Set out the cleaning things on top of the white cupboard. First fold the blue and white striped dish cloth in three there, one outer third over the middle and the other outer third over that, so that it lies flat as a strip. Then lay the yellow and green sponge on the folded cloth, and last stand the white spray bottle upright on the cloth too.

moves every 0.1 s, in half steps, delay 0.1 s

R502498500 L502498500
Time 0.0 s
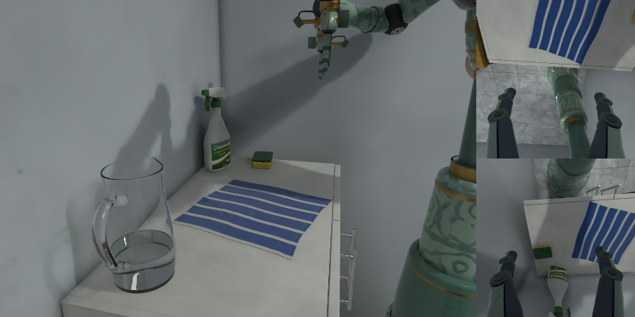C519 R555526504500600500473500404083t500451596i500549597e613490529 L541514431500600500527500596083t500550596i500451597e562478372

L504500502502500500500
L511502509508500495500
L523506522515502486500
L534506536526502477500
L546504553539502468500
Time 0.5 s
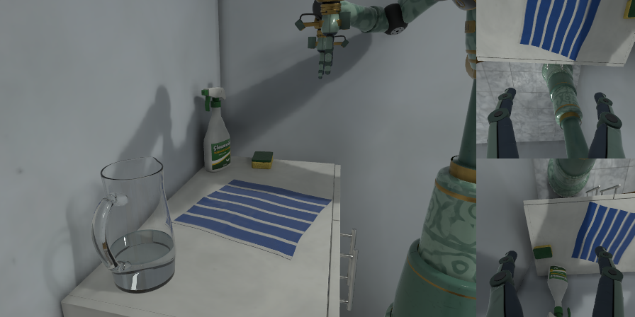C519 R555526504500600500473500404083t500451596i500549597e613490529 L544515435507599508527490596083t500550596i500451597e563480372

L556498566550498460500e511526507
L561486578561494453500e515532506
L560470584570486444500e521538508
L550450585576476437500e527544509
L529430579579464431500e531548511
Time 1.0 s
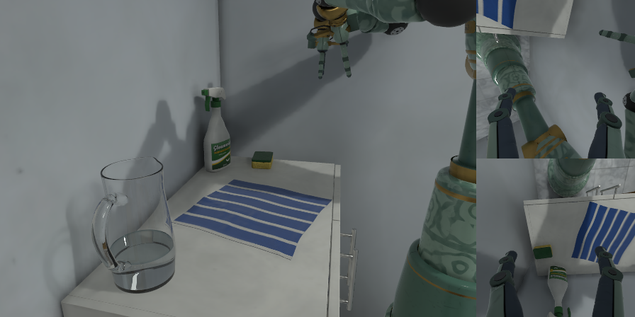C519 R555526504500600500473500404083t500451596i500549597e613490529 L558511455542570557505435576083t500550596i500451597e567488373

L501412566580452423500e537550510
L465398548576438407500e544552511
L424390521571428381500e550552515
L385390483568430350500e554554518
L358412439573442325500
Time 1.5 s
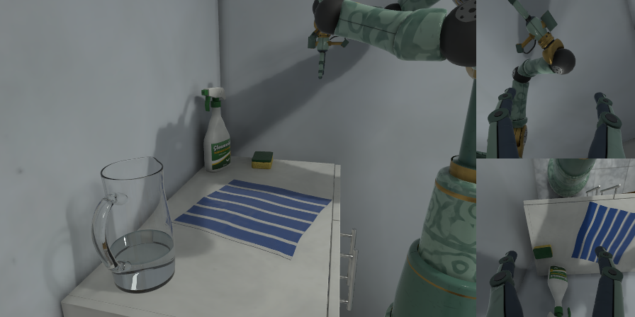C519 R555526504500600500473500404083t500451596i500549597e613490529 L548484468516480597418443502083t500550596i500451597e577501376

L350456398586456313500
L361512369598468312500
L389564355607478321500
L426604359613482337500
L464628371612482351500
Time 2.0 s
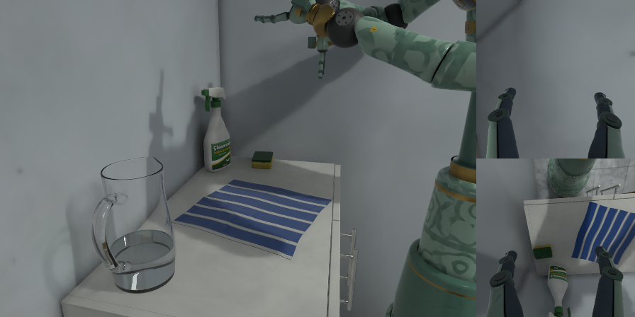C519 R555526504500600500473500404083t500451596i500549597e613490529 L512485437423468555462592500083t500550596i500451597e595513379

L498634392608480367500e566520513
L527626413600480384500e562514511
L545608431590480402500e556510512
L553588450577482417500
L552568464563484433500
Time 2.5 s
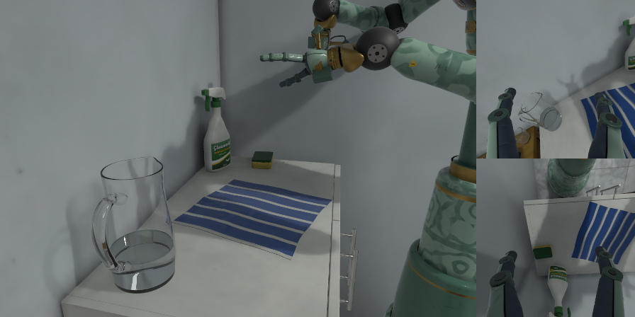C519 R555526504500600500473500404083t500451596i500549597e613490529 L515518412411527536545545577083t500550596i500451597e613518382

L546548475549488450500
L534532482532492466500
L519516490518494482500
hold
hold
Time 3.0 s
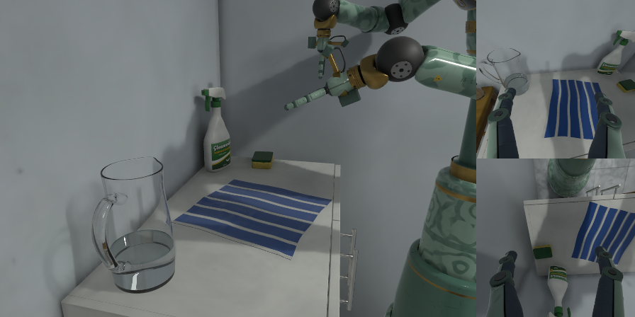C519 R555526504500600500473500404083t500451596i500549597e613490529 L524529407420544541545500589083t500550596i500451597e621518383

L502498500
hold
L504498500
L504496500
hold
L504498498
hold
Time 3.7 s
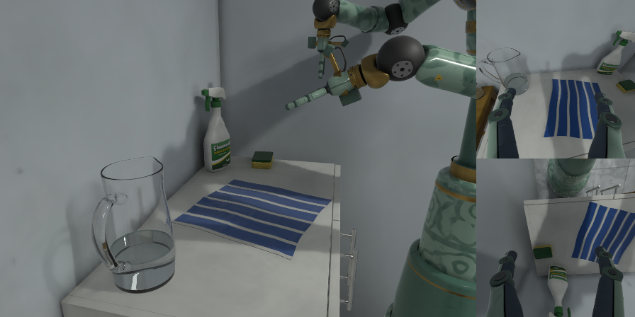C519 R555526504500600500473500404083t500451596i500549597e613490529 L524528407420544541546500589083t500550596i500451597e621518384

hold
hold
R502500498500502502500
R502504496502508502500
R499510494504516504500
R497514490507524507500
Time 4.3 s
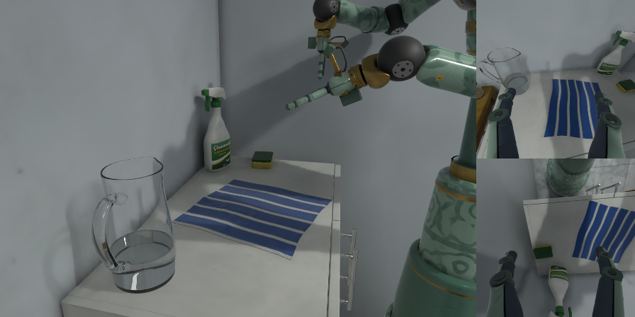C519 R555527504499600500471500404083t500450596i500549597e613490529 L524528407420544541546500589083t500550596i500451597e621518384

R496518486507532509500
R496522482508540513500
R494524481508548517500
R491526477506554521500
R491528475505558526500
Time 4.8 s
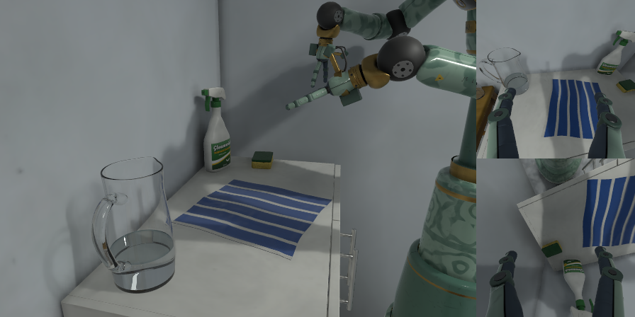C519 R553532500491599508442501419083t500450596i500549597e613495525 L524528407420544541546500589083t500550596i500451597e621518384

R493526471501564530500e507530471
R492524467498568534500e509530469
R492522463494572539500e510532467
R493518458488574542500e512532462
R495514456483574546500e516532460
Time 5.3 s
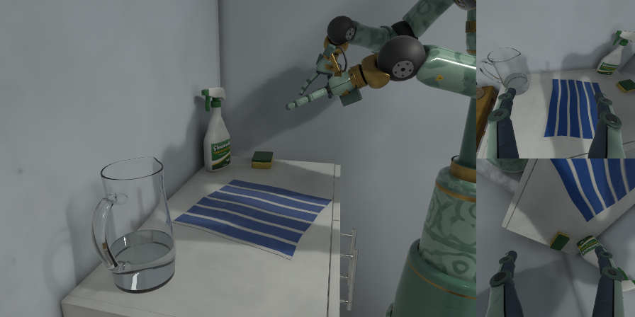C519 R550539492472594520408480465083t500450596i500549597e616503517 L524528407420544541546500589083t500550596i500451597e621518384

R497508454477574551500e518532460
R497502452472574553500e519532458
R499498452466572554500e521530455
R503492453462570555500e523526455
R505488453460566555500e525524455
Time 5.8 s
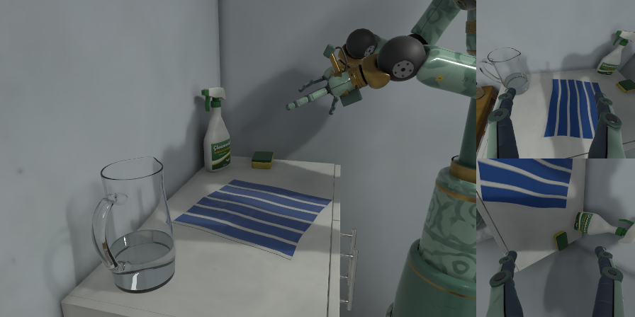C519 R548541480448581528427441535083t500450596i500549597e621512506 L524528407420544541546500589083t500550596i500451597e621518384

R509484457456562555500e525522457
R512482460454558553500e526520459
R512480462453554549500e526516459
R512480464455548547500e524514459
R515478468457542545500e522510463
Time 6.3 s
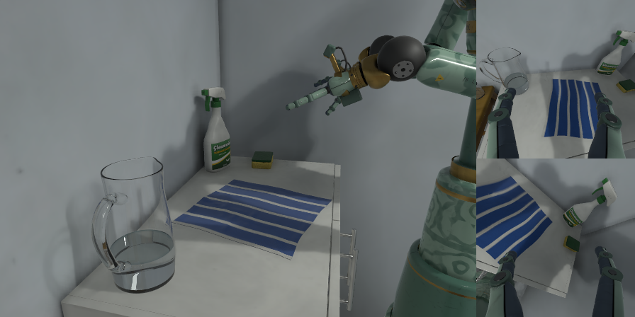C519 R550537469430563534491446584083t500450596i500549597e628517495 L524528407420544541546500589083t500550596i500451597e621518384

R515478472460538541500e521508468
R514478478464532536500e519506470
R512480483467526532500e517506474
R510482485471522527500e514504478
R509486487476518523500 L502498502
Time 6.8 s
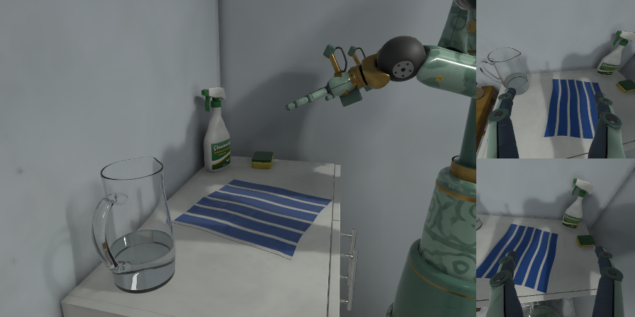C519 R553531462422549538534482592083t500450596i500549597e634519486 L524529407420544541546500589083t500550596i500451597e621518384

R507490491484512516500
R506492495491506509500
R504496500494504505500
hold
R504498502500500500500
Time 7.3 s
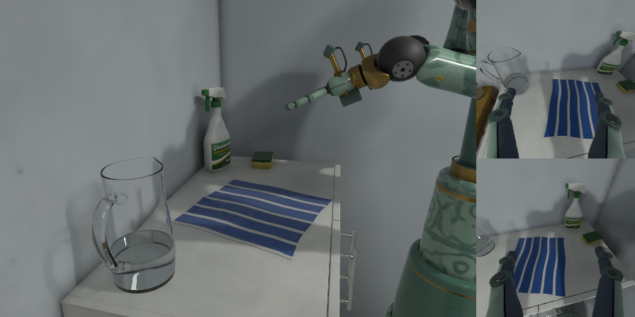C519 R554529460420544540545500589083t500450596i500549597e636520483 L524528407420544541546500589083t500550596i500451597e621518384

hold
hold
R502502502 L502502502
R502510502e496510502 L502508502e498510500
R502520502e496522502 L502518500e498522500
R502528502e498532500 L502528500e498532500
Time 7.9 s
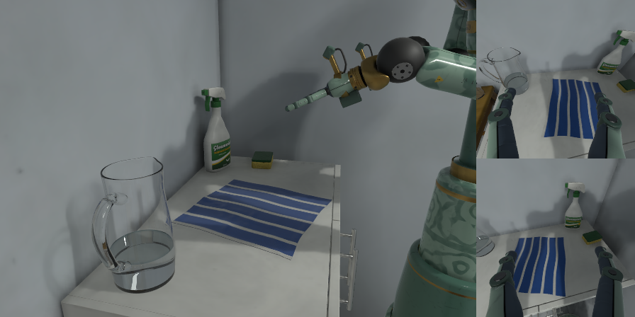C519 R554530460420544540545500589083t500450596i500549597e636520483 L524530407420544541546500589083t500550596i500451597e621519384

R502536500e500538500 L504538502e500538500
R502546500e500542500 L504546502e500542500
R502552502e502544500 L502550502e500544500
R502550502e502544502 L502548500e498544500
R504544502e500544502 L502542500e498544502
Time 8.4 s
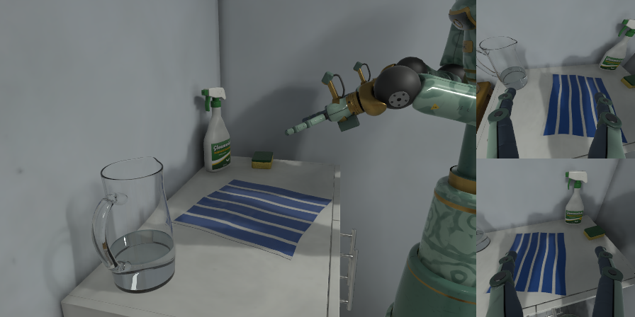C519 R554541460420544540545500589083t500450596i500549597e636531483 L524541407420544541546500589083t500550596i500451597e621529384

R504540500e500542500 L502540500e498544502
R502540500e500542500 L502540502e498542500
R502542502e500542500 L504542502e500542500
R502540502e500542500 L504540502e500542500
R502540502e500542500 L502540502e498542500
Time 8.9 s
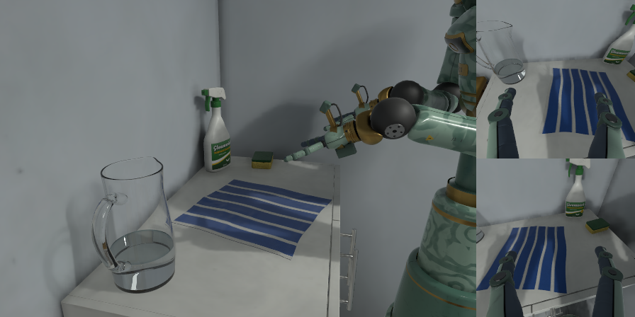C519 R554553460420544540545500589083t500450596i500549597e636542483 L524553407420544541546500589083t500550596i500451597e621540384

R502540500e498542500 L502538500e498542500
R502542500e498542500 L502540500e498542500
R502538502e500542500 L502538502e498542500
R504538502e500542500 L502538502e498542500
R504540502e500542500 L502540502e498542500
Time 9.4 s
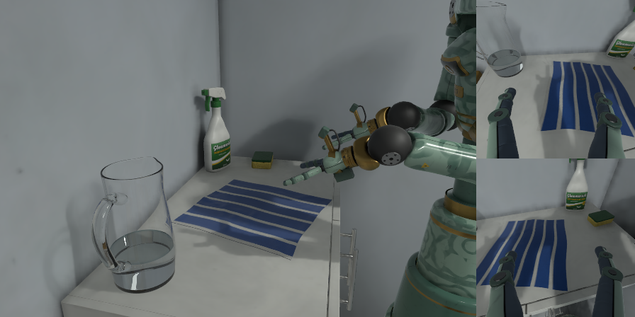C519 R554564460420544540545500589083t500450596i500549597e636553483 L524564407420544541546500589083t500550596i500451597e621552384

R502542500e498542500 L502540500e498542500
R502542500e498542500 L502542500e498542500
R502542502e500542500 L502542502e498542500
R502540502e500542500 L502538502e498542500
R502538502e498542500 L504536500e498542500
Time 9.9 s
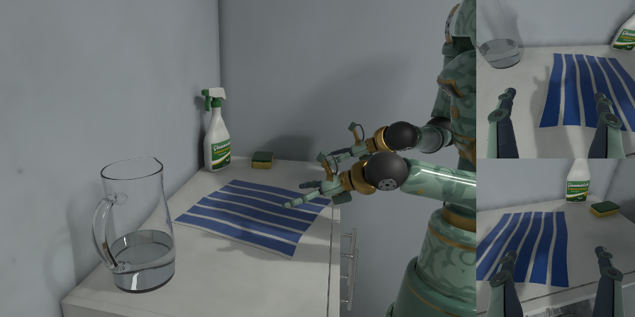C519 R554575460420544540545500589083t500450596i500549597e636565483 L524575407420544541546500589083t500550596i500451597e621563384

R502538500e498542500 L502538500e498542500
R502534500e498542500 L502536502e498542500
R502526500e498542500 L502526502e496542500
R502516502e498528500 L502516500e498530502
hold
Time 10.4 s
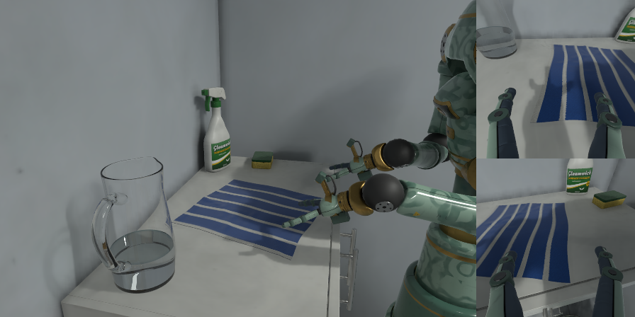C519 R554585460420544540545500589083t500450596i500549597e636576483 L524585407420544541546500589083t500550596i500451597e621574384

hold
hold
R502502500
hold
L502500502 E500499
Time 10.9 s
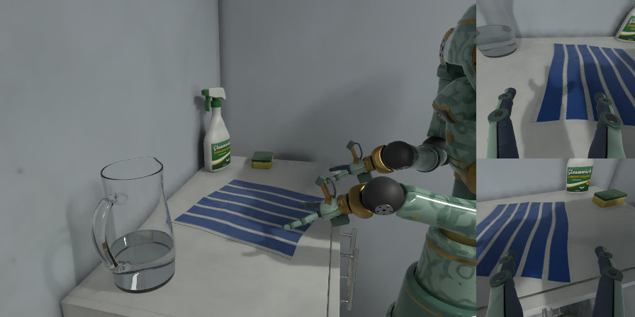C519 R554586460420544540545500589083t500450596i500549597e635577483 L524586407420544541546500589083t500550596i500451597e621575384

E500484
E500460
E500437
E500431
E500448
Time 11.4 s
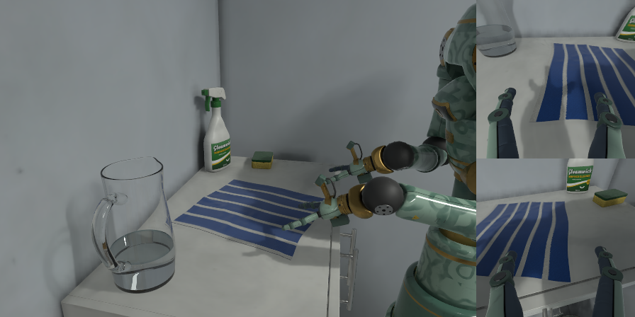C519 R554586460420544540545500589083t500450596i500549597e635577483 L524586407420544541546500589083t500550596i500451597e621575384

hold
hold
hold
hold
hold
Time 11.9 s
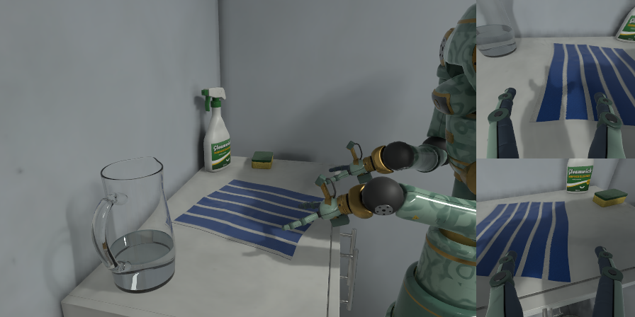C519 R554586460420544540545500589083t500450596i500549597e635577483 L524586407420544541546500589083t500550596i500451597e621575384

hold
R502502502500500502500t500502500i500497500 L502502500t500498500i500504500
R502508500500498504500t500512500i500488500 L502508500502500502500t500488500i500512500
R500512500502498504500 L500512498502500504500i500512500
R500514500502498504500t500511500i500489500 L498514498501500506500t500489500i500511500
R500516500502498504500t500507499i500490499 L498514498502500504500t500493500i500511500
R502516500503498506500t500506500i500489500 L498514498502500504500t500494500i500511500
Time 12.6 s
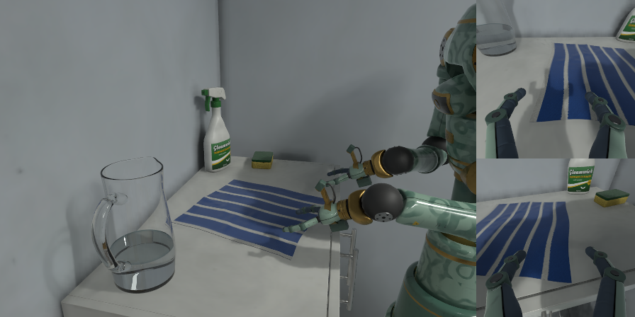C519 R553588460418542540544500590064t500462597i500537597e636577484 L524588407419541541545500589064t500538597i500463597e621575383

R502516498t500505500i500489500 L498516498503500506500t500495500i500511500
R500516498501498506500t500505500i500488500 L500516498t500495500i500511500
R500516500503498506500t500506500i500495500 L500514498502500504500t500494500i500505500
R500514500503498506500t500507500i500495500 L498514500503500506500t500493500i500505500
R500514500t500508500i500496500 L498516500503500506500t500492500i500504500
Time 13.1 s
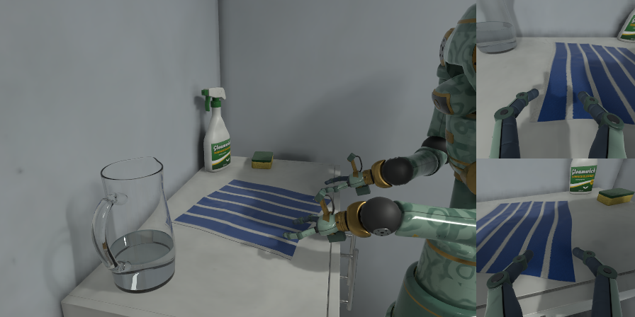C519 R553593459416537539542500591041t500471597i500523597e636577485 L523593406418538542546500589042t500530597i500477597e621575381

R500516500502498504500 L500516498500498504500t500492500
R500514500t500510498i500483495 L500514498500498502500t500490498i500516495
R502514502500500502500t500503500i500499500 L502514500t500497500i500501500
R502512500 L502514500
R502514500 L502512500
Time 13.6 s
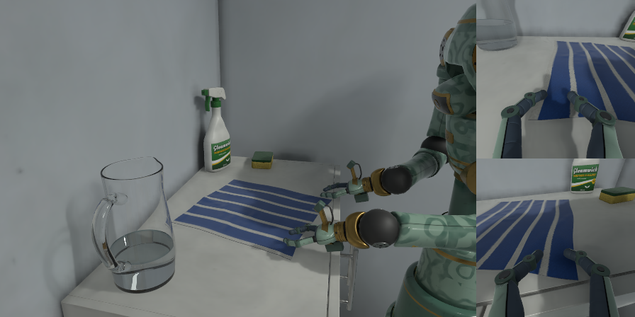C519 R553597459414534539541500591019t500482596i500512595e636577485 L522597406416535542545500589019t500518596i500487595e620574379

R502510500 L502510500t500501500
R502508502 L502506502
L502504502
hold
L502498500
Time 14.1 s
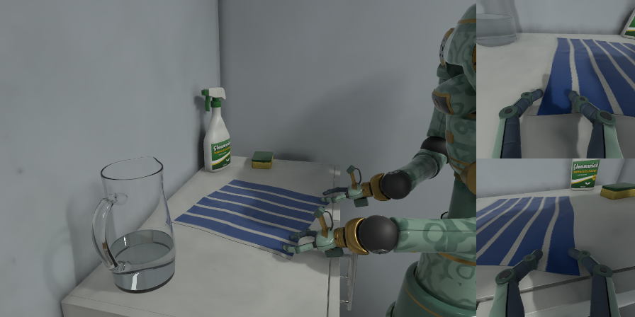C519 R553600459414534539541500591028t500480597i500519597e636577484 L522600406416535542545500589028t500520596i500481597e620574378

hold
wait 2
L500498502
R504498502 L500498504
hold
hold
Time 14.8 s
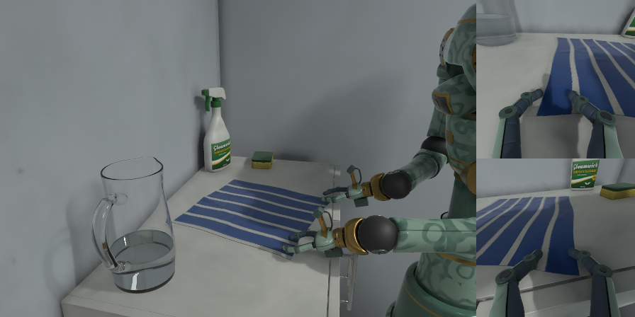C519 R553600459414534539541500591028t500480597i500519597e636577485 L522600406416535542545500589028t500520596i500481597e620574379

hold
R502500500 L502500500
R502504500e505502491 L502504500
R502508502e511502487 L502506500
R502508502e512502485 L502508502
R502508502e510500483 L502508502
R502508500e512500481 L502508502
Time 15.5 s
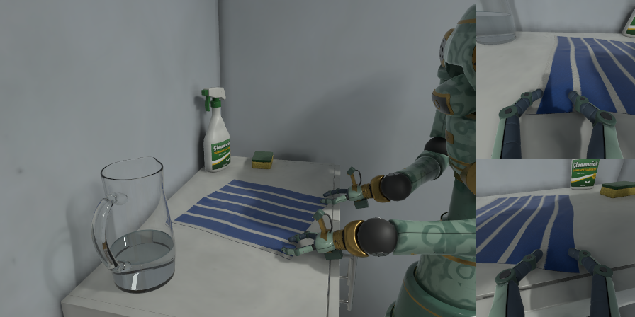C519 R553601459414534539541500591028t500480597i500519597e638578482 L522601406416535542545500589028t500520596i500481597e619574378

R500506500e512500479 L502508500
R500508502e512500479 L502508500
R502508502e512498479 L502508500
R502498502e498500502 L502498502500500500500i500499500
hold
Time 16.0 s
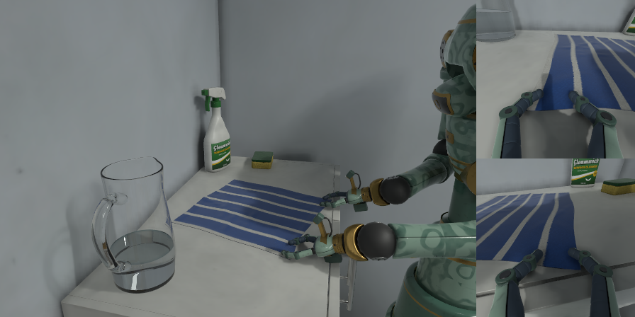C519 R553603459414534539541500591028t500480597i500519597e641577477 L522603406416534542545500589028t500520596i500482597e618573377

R500498500
hold
Li500499500
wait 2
R504500502 L504500500t500499500
R504502502 L504502500
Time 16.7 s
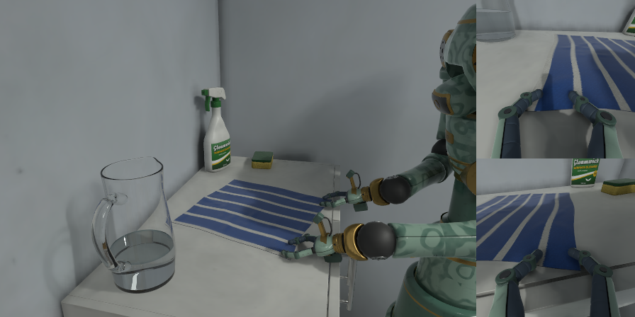C519 R553603459414534539541500591028t500480597i500519597e640577478 L522603406416534542545500589028t500520596i500481597e619574377

R502504500 L502502502
hold
hold
Rt500504500i500496500 Lt500496500i500503500
Rt500505500i500495500 L502504502t500495500i500505500
Rt500505500i500494500
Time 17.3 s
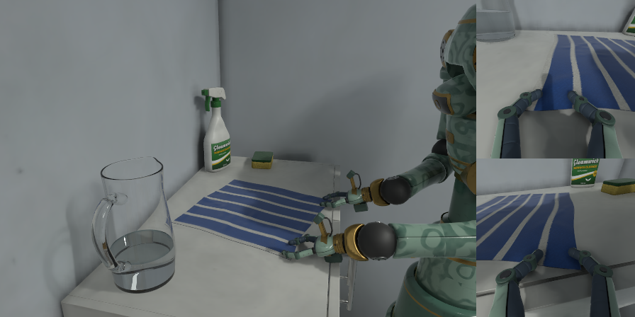C519 R553603459414534539541500591026t500481597i500518597e640577478 L522603406416534542545500589027t500518597i500481597e618574377

R500502500t500506500i500494500 L502502504t500494500i500505500
R500502498t500506500i500494500 L502502504i500506500
R500502498t500506500i500494500 L502502504t500494500i500506500
R500502498t500507499i500494499 L502502504t500493500i500506500
Rt500507499i500494499 L502502504t500493499i500506499
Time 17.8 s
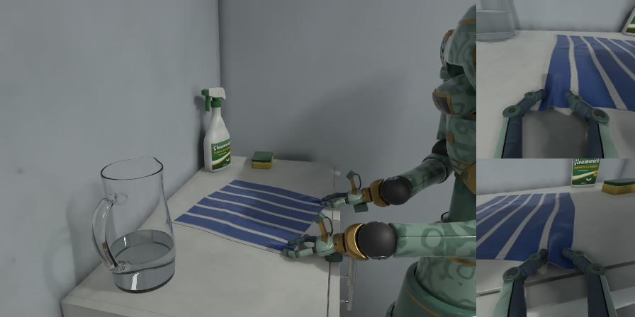C519 R553603459414534539541500591014t500487597i500512597e640577478 L522603406416534542545500589017t500514597i500485597e619574378

R500502498t500507499i500494499 L502502504t500493499i500506499
R498502498t500506500i500495500 L504502504t500493499i500506499
Rt500507499i500495500 Lt500493499i500505500
R500504500t500507499i500495500 L502502504t500494499i500505500
R500504500t500508499i500494500 L502502504t500494499i500505500
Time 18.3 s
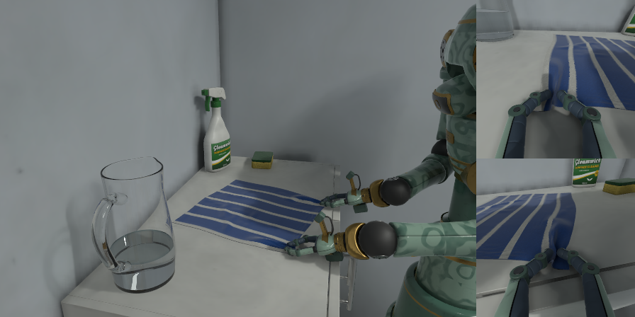C519 R552603458414534539541500591003t500493598i500506597e639577477 L523603407416534542545500589004t500506597i500491597e619574378

R500502500t500503499 L503502506t500494500i500506500
R498502500t500508496i500490496 Li500506499
R498504500t500523484i500470477 L502502504t500494499i500507499
Rt500533471i500461455 Lt500486492i500520489
Rt500535464i500462444 Lt500474479i500536469
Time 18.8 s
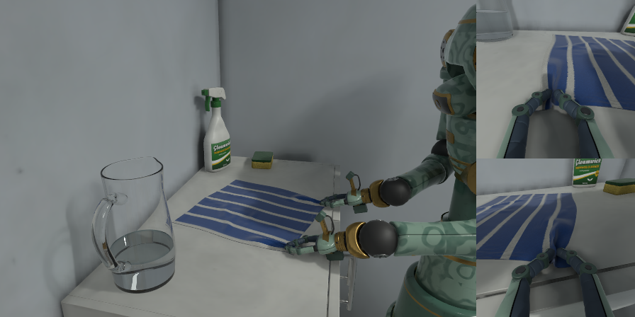C519 R552603457414534539541500591000t500494597i500504597e639577477 L523603408416534542545500590000t500503598i500491599e620574379

Ri500463447 Lt500467463i500540446
Re510500485 Lt500467462i500540444
Ri500463448 Lt500467463i500540446
Rt500534466i500463449
Lt500470468i500539449
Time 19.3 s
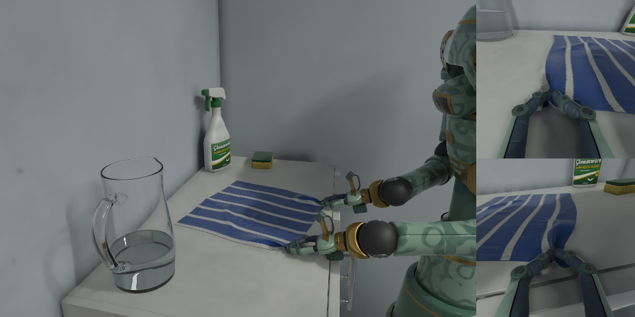C519 R552603457414534539541500591000t500495596i500503596e640577475 L523603408416534542545500589000t500500595i500493596e620574379

hold
Li500540448
hold
hold
Li500539449
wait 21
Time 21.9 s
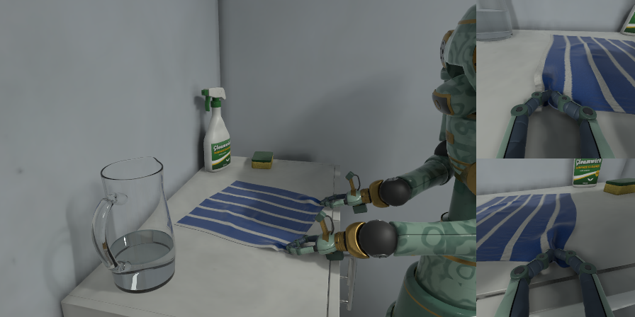C519 R552603457414534539541500591000t500495596i500503596e640577475 L523603408416534542545500589000t500499594i500493596e620574379

hold
hold
R508500501497498492500e505500508 L512498501497500492500
R516496500494496485500e511500513 L522494500494498485500
R524492501491494477500e514500517 L534490496489494477500
R530488503489494471500e518500516 L542486493487492473500
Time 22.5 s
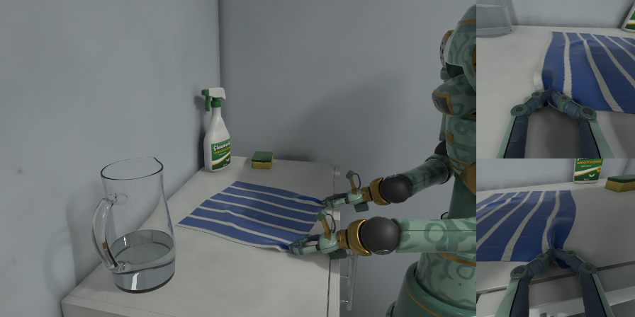C519 R553603457416539537540500592000t500495596i500503596e641577476 L525603408418539541544499590000t500499594i500493596e622575382

R532486500487492469500 L545486491487490471500i500540448
R532486500489492469500 L545486491487492469500
R530486501489492469500 L545486491487492469500
R530488501489492469500 L546486493487490469500
R532488500491490469500 L549486493489490471500
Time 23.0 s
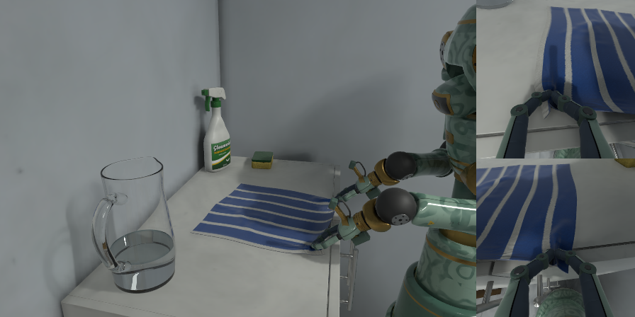C519 R561600457428564526534500594000t500495596i500503596e646577478 L537600405429564529537499593000t500499594i500493596e630576392

R532488502493490469500 L551488492491490471500
R532488502493490469500e496500504 L551488492491490469500
R532488500491490471500e494500505 L549488493491490469500
R528488501493492475500e494500501 L542490495491492475500
R522492502496494480500 L534492496494494481500
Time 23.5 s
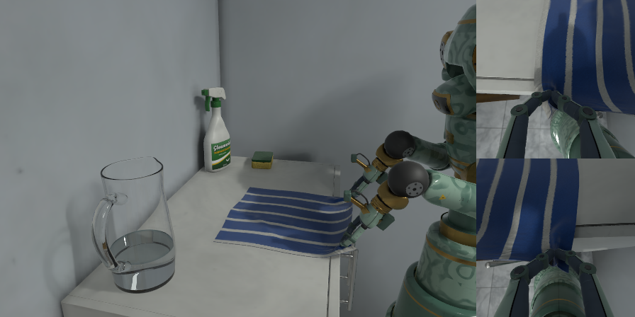C519 R569598457447584514525500597000t500494596i500503596e646577479 L550597403448584516528499596000t500499594i500493596e634575396

R512494501497496488500 L520494498
hold
L502498500500500500500
hold
hold
hold
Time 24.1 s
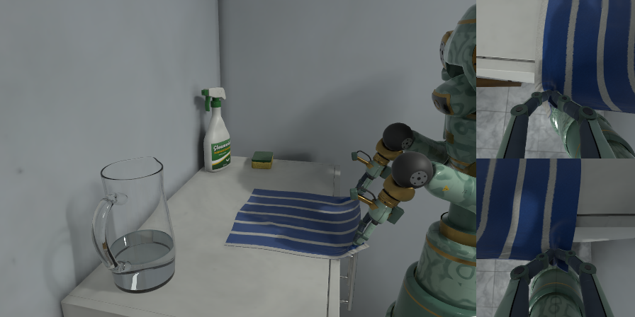C519 R572597457455589510522500598000t500494596i500503596e645577478 L554596402455589512525500597000t500499594i500493597e634575397

R489494505499500492500 L488494503497500490500
R475488509496502482500 L477488507494500481500
R459482513495502472500 L463482510493500473500
R451478515492500467500e408494484 L455480511493500469500
R445480516492500465500e397486497 L451482513490500465500e387498500
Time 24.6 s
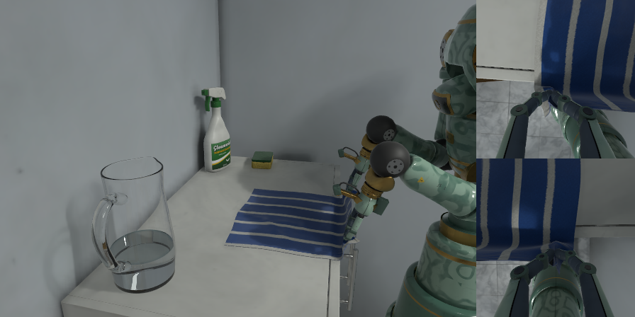C519 R566594459469595508523499597000t500494596i500503596e636577475 L549594404469595508525500597000t500499594i500493597e623577398

R444488518492500465500e400478501 L448486518490502465500e386486470
R446496518492500467500e410474504 L450494518493502469500e386470418
R447504514493498471500e414470522 L453504513493500471500e394458413
R445512516495500474500e415464548 L453512509491498473500e404454450
R442520523496502478500e420458539 L445520514493498477500e417460497
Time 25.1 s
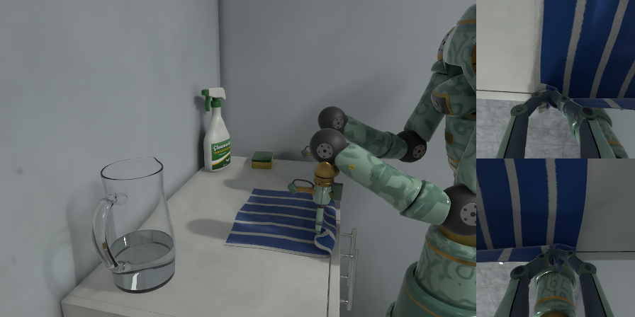C519 R551593462499600500521500598000t500494596i500503596e611572477 L535593408499600500526500597000t500499594i500493597e593572386

R444524524496502482500 L448524518496500480500
R456524517497500488500 L457524515498500486500
R471516513499500494500t500532470i500465456 L471518507499500494500t500473474i500539454
R487508511500500498500t500519487i500475479 L484506500t500487490i500529478
R497502512t500496498i500499497 L493500495500502500500t500509501i500505496
